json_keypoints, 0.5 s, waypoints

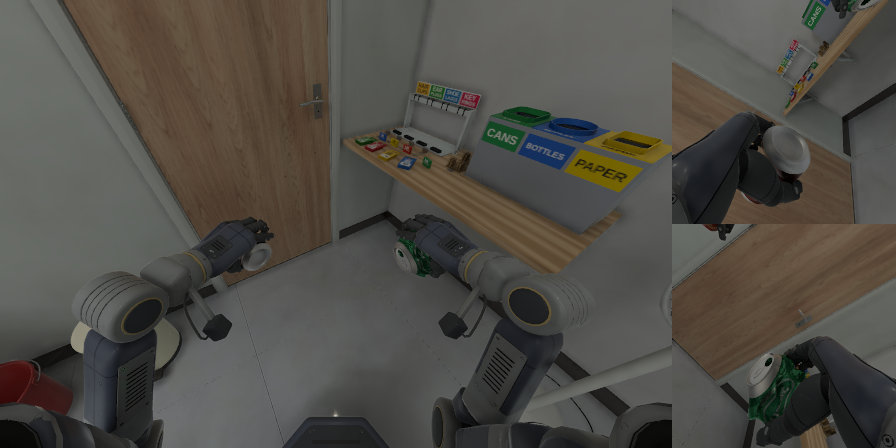R 442 -178 915, 57 0 -82, 67 57 47, 96, tips 15 -12 122, 21 102 126, 4 95 126, -13 96 122, -28 106 101. L 439 182 914, 57 0 -82, -67 57 -47, 64, tips 15 -15 124, 21 -97 127, 4 -91 126, -13 -91 122, -27 -91 108. Base. Head 0 42. Camera 115 2 1291, 74 0 -67, 0 -100 0
{"right": {"points": [373.4, -177.5, 1013.1, 403.1, -210.9, 887.6, 481.0, -144.3, 941.7], "thumb": [15.4, -12.4, 122.4], "index": [20.5, 101.7, 125.5], "middle": [3.8, 95.5, 125.9], "ring": [-12.6, 96.4, 122.2], "little": [-28.0, 106.0, 100.6]}, "left": {"points": [370.5, 182.2, 1012.6, 411.1, 206.2, 894.6, 467.8, 158.4, 934.3], "thumb": [15.1, -14.8, 124.4], "index": [20.8, -97.0, 126.9], "middle": [4.5, -90.9, 125.7], "ring": [-13.0, -90.6, 122.1], "little": [-27.4, -91.1, 108.4]}, "base": [0.0, 0.0, 0.000], "head": [0.000, 0.734]}

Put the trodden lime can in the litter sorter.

{"right": {"points": [373.6, -177.9, 1013.0, 408.1, -207.1, 890.9, 476.1, -148.9, 938.1], "thumb": [14.4, -3.2, 124.2], "index": [20.9, 96.6, 126.9], "middle": [4.1, 89.7, 125.9], "ring": [-12.6, 93.9, 122.5], "little": [-27.9, 106.1, 100.6]}, "left": {"points": [370.4, 181.6, 1012.6, 416.3, 201.6, 898.2, 462.7, 162.2, 930.8], "thumb": [14.1, -24.6, 123.7], "index": [20.7, -95.7, 126.1], "middle": [5.0, -83.8, 125.1], "ring": [-13.2, -89.4, 122.1]}, "base": [128.5, 31.9, -0.232], "head": [-0.002, 0.732]}
